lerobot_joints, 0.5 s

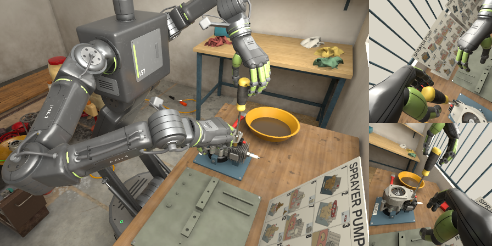R joints 44 63 -35 112 105 -60 -21, 435 -185 1043, -1 34 -94, 52 81 29, 46, tips 15 16 124, 24 78 125, 7 77 125, -10 41 66, -21 39 60. L joints 125 21 -105 105 90 -58 58, 456 -30 1149, -1 0 -100, -86 50 0, 46, tips 15 -16 124, 21 -77 125, 4 -78 126, -12 -78 122, -27 -80 110. Torso joints 452. Base. Camera 604 -639 1476, -40 70 -60, 87 48 -2
{"right_j1.pos": 43.8, "right_j2.pos": 63.2, "right_j3.pos": -35.4, "right_j4.pos": 112.2, "right_j5.pos": 104.7, "right_j6.pos": -60.2, "right_j7.pos": -21.3, "right_grip.pos": 48, "right_thumb_x.pos": 15.0, "right_thumb_y.pos": 16.4, "right_thumb_z.pos": 124.4, "right_index_x.pos": 23.5, "right_index_y.pos": 77.6, "right_index_z.pos": 125.3, "right_middle_x.pos": 6.7, "right_middle_y.pos": 77.4, "right_middle_z.pos": 125.0, "right_ring_x.pos": -9.7, "right_ring_y.pos": 40.7, "right_ring_z.pos": 65.5, "right_little_x.pos": -21.1, "right_little_y.pos": 38.7, "right_little_z.pos": 59.7, "left_j1.pos": 125.1, "left_j2.pos": 21.4, "left_j3.pos": -105.2, "left_j4.pos": 105.4, "left_j5.pos": 90.5, "left_j6.pos": -57.8, "left_j7.pos": 58.2, "left_grip.pos": 48, "left_thumb_x.pos": 14.9, "left_thumb_y.pos": -16.1, "left_thumb_z.pos": 124.0, "left_index_x.pos": 21.4, "left_index_y.pos": -76.9, "left_index_z.pos": 125.4, "left_middle_x.pos": 4.0, "left_middle_y.pos": -77.6, "left_middle_z.pos": 125.6, "left_ring_x.pos": -12.3, "left_ring_y.pos": -77.7, "left_ring_z.pos": 121.7, "left_little_x.pos": -27.1, "left_little_y.pos": -80.3, "left_little_z.pos": 109.6, "t1.pos": 452.4, "forward.pos": 0.0, "left.pos": 0.0, "turn_left.pos": 0.0}

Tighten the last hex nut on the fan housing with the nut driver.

{"right_j1.pos": 43.9, "right_j2.pos": 63.1, "right_j3.pos": -35.4, "right_j4.pos": 112.2, "right_j5.pos": 104.6, "right_j6.pos": -60.2, "right_j7.pos": -21.1, "right_grip.pos": 48, "right_thumb_x.pos": 15.5, "right_thumb_y.pos": 15.9, "right_thumb_z.pos": 124.1, "right_index_x.pos": 23.5, "right_index_y.pos": 77.6, "right_index_z.pos": 125.3, "right_middle_x.pos": 6.7, "right_middle_y.pos": 78.1, "right_middle_z.pos": 124.8, "right_ring_x.pos": -9.8, "right_ring_y.pos": 40.8, "right_ring_z.pos": 65.1, "right_little_x.pos": -20.8, "right_little_y.pos": 38.8, "right_little_z.pos": 59.7, "left_j1.pos": 133.4, "left_j2.pos": 1.1, "left_j3.pos": -112.5, "left_j4.pos": 93.5, "left_j5.pos": 99.2, "left_j6.pos": -84.0, "left_j7.pos": 112.1, "left_grip.pos": 48, "left_thumb_x.pos": 14.8, "left_thumb_y.pos": -15.5, "left_thumb_z.pos": 124.0, "left_index_x.pos": 21.4, "left_index_y.pos": -77.0, "left_index_z.pos": 125.4, "left_middle_x.pos": 4.2, "left_middle_y.pos": -78.2, "left_middle_z.pos": 125.6, "left_ring_x.pos": -12.2, "left_ring_y.pos": -77.3, "left_ring_z.pos": 121.7, "left_little_x.pos": -27.0, "left_little_y.pos": -80.3, "left_little_z.pos": 109.7, "t1.pos": 452.0, "forward.pos": 0.1, "left.pos": 0.0, "turn_left.pos": 0.0}
